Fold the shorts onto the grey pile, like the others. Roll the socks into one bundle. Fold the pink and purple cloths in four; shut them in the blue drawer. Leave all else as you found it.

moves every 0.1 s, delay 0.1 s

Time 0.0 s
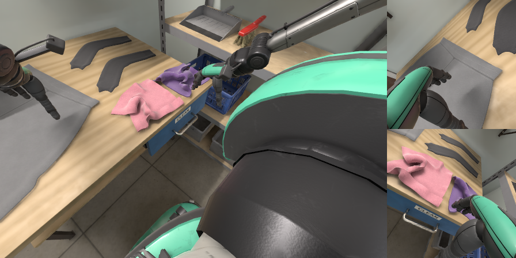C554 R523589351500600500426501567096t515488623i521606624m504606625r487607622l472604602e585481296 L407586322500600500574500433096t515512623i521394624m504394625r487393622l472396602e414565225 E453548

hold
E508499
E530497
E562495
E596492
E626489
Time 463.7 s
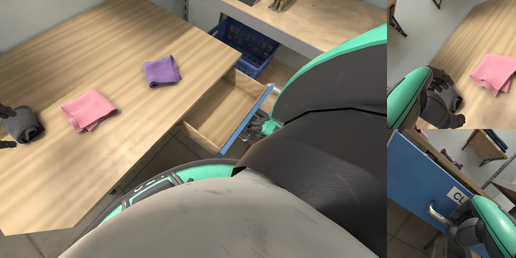C567 R573651310461587531431450553000t515542622i520556624m504556624r488558622l472559609e611540298 L395586281495599513536514408062t515491625i521414626m504414626r487414622l472412609e389527170 E470562

R505498496i500485494
Ri497487495m500495498r500495498
R502497497
hold
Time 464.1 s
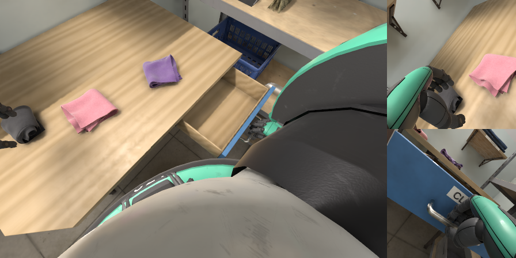C567 R574651309461587531431450553000t515542622i522555625m504555624r488558622l473559609e611541298 L395586281495599513536514408062t515491625i521414626m504414626r487414622l472412609e389527170 E470562

R501497499i499485493
hold
hold
R501497498t503526487i497487495
R502497497
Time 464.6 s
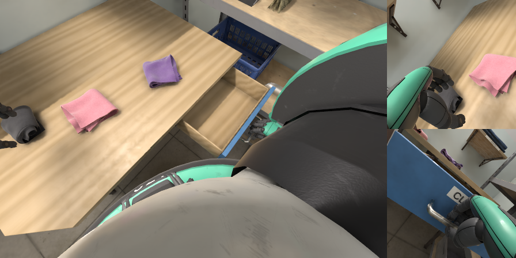C567 R574651309461587531432450553000t515542622i523555625m504555624r487558622l473559609e611540298 L395586281495599513536514408062t515491625i521414626m504414626r487414622l472412609e389527170 E470562

R504497496
R506497495i499485493
R507497494
R508497493
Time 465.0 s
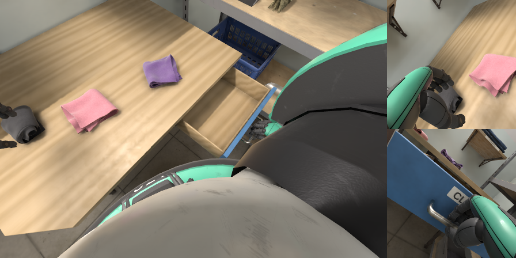C567 R576651307461587531431450553000t515542622i523555625m504555624r487558622l473559609e611541297 L395586281495599513536514408062t515491625i521414626m504414626r487414622l472412609e389527170 E470562

R507497494
R506497494i497487494
R505497495
R504497496
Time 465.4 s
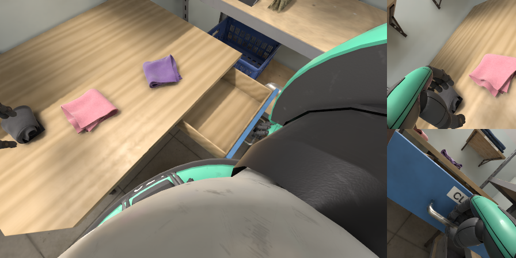C567 R578651306461587531432450553000t515542622i522555625m504555624r487558622l473559609e611541297 L395586281495599513536514408062t515491625i521414626m504414626r487414622l472412609e389527170 E470562

Rt504526487i499485494
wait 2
Rt501514495i498493497m500498499r500497499l500499500
Rt499500500i499500500m500499500r499500500l499500500
Rt500499500i499501500m500501500r500501500l500501500
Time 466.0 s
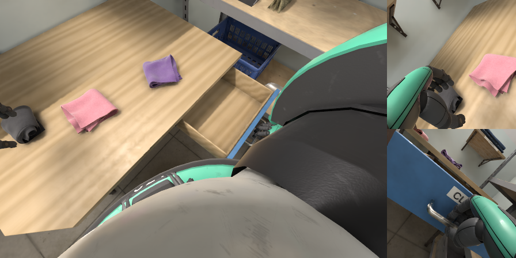C567 R579651305461587531432450553000t515542623i523555625m504555624r487558622l473559609e611541297 L395586281495599513536514408062t515491625i521414626m504414626r487414622l472412609e389527170 E470562

Rt500499500i500501500m500502500r500502500l500502500
Rt500499499i500502499m500502499r501502500l500503500
R501499499m500502499r500502500
hold
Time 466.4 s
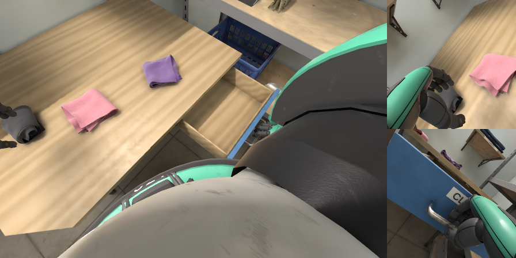C567 R579650305461587531432450553005t515538623i522558625m503558625r487560622l473561609e611541297 L395586281495599513536514408062t515491625i521414626m504414626r487414622l472412609e389527170 E470562

Ri500501500
Rt500492500i499507500m500506500r500506499l500506500
Rt500488501i499509500m501509500l500507500
Ri499506501m501507501
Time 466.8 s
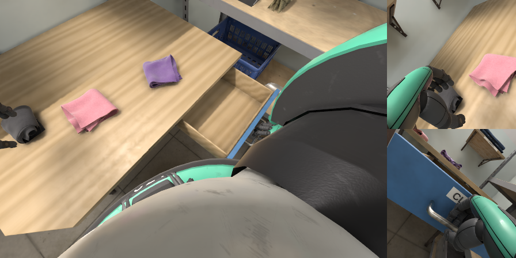C567 R579650305461587531432450553013t515534623i522563625m503563624r487564622l473565609e611541297 L395586281495599513536514408062t515491625i521414626m504414626r487414622l472412609e389527170 E470562

Rt500495501m500503501
Rt500497501i500502501m500502501r501503500l500503500
hold
Ri500501500m500501500r500502500
hold
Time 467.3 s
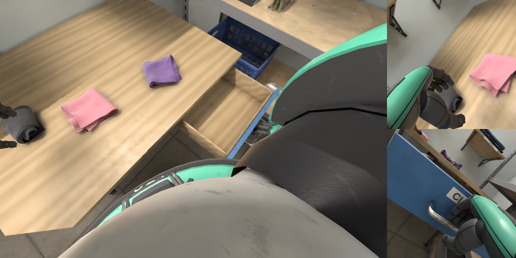C567 R579650305461587531432450553028t515525624i521569626m504569625r488569621l473571609e611541297 L395586281495599513536514408062t515491625i521414626m504414626r487414622l472412609e389527170 E470562

hold
R502498497
R505495494t500499500i500501500
R510490491
R512486489l500501500
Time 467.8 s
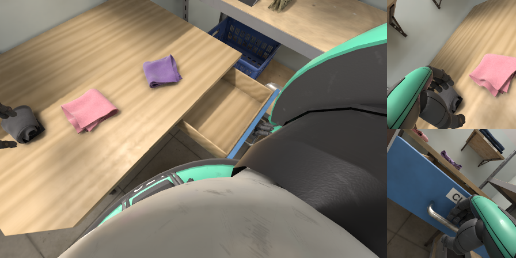C567 R580649304461587531432450553029t515525624i521569626m504569625r487570621l473571609e611540297 L395586281495599513536514408062t515491625i521414626m504414626r487414622l472412609e389527170 E470562

R512482489
R511480490m500501500r500501500
R509478493
R506476496t500499500i500501500m500501500
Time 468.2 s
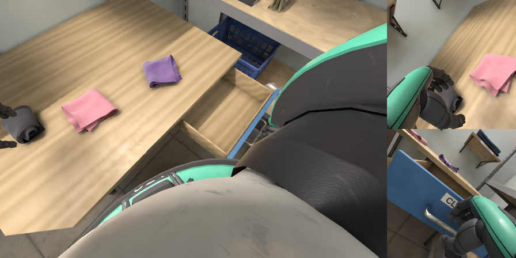C567 R585642300461587531432450553030t515524624i521569626m504569625r487570621l473572609e613535295 L395586281495599513536514408062t515491625i521414626m504414626r487414622l472412609e389527170 E470562

R504474499500499501500
R503471502500497501500t500498500i500502500m500502500r500501500l500502500
R501466506500494500500
R499462511500492500500t500498500i500502500m500502500r500502500l500503500
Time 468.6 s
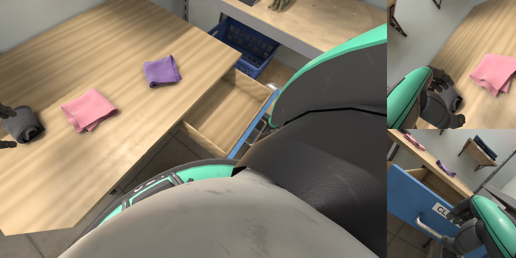C567 R587631300460587530430450552033t515523624i521571626m504571625r487571622l473573609e615524292 L395586281495599513536514408062t515491625i521414626m504414626r487414622l472412609e389527170 E470562

R496465514500491500500
R491472517500490500500t501498500i500502500m500502500r500502500
R483484519500489501500r500502500
R475493521500488501500t500498500i500502500m500502500r500502500l500502500
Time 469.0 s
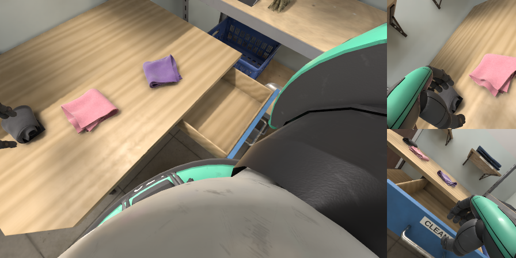C567 R584618305457587525424451542037t515521624i521573626m504573625r487573622l473575609e614508288 L395586281495599513536514408062t515491625i521414626m504414626r487414622l472412609e389527170 E470562

R465498524500487501500
R458498528500487500500t500498500i500502500m500502500r500502500
R452498529500487500500
R450497529500488500500t500498500r500502500l499502500
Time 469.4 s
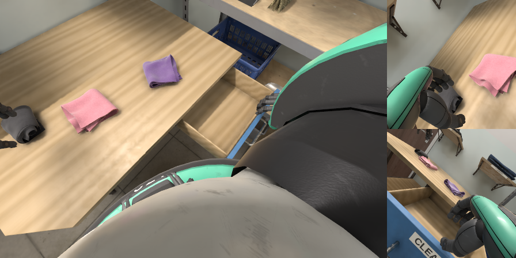C567 R569617315453587516418450528041t515519624i521575626m504575625r487575622l473577609e613506289 L395586281495599513536514408062t515491625i521414626m504414626r487414622l472412609e389527170 E470562

R450497528500488500500m500501500
R452496526500487500500i500501500l500501500
R454495523500487499500t500499500
R455493522500488497500
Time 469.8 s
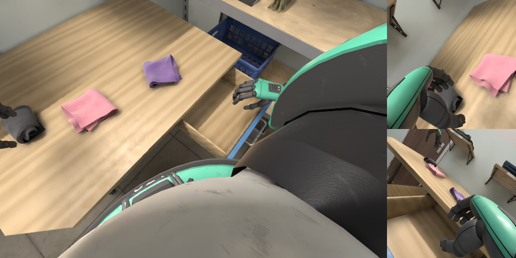C567 R549616325451587507414451512043t515518624i521576626m504576625r487577622l473579609e613510293 L395586281495599513536514408062t515491625i521414626m504414626r487414622l472412609e389527170 E470562

R454490520500488497500l500501500
R454488519500487497500t500499500m500501500r500501500
R454487518500487497500
R454487518500488497500i500501500
